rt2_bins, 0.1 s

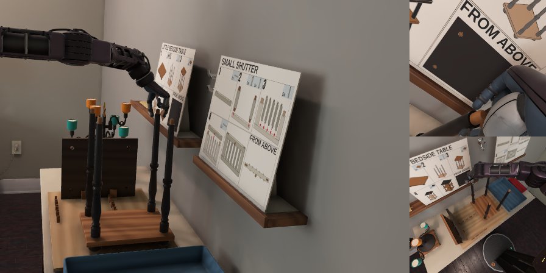R 676 5 414, 0 -1 -100, 99 -11 0, 18, tips 12 18 105, 13 59 106, 6 38 56, -9 35 50, -19 34 45. Base. Camera 271 -1474 707, 36 91 -23, 93 -35 9

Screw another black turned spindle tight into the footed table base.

0 128 128 128 127 128 161 203 128 128 128 128 128 128 128 128 129 128 128 128 128 128 129 128 128 128
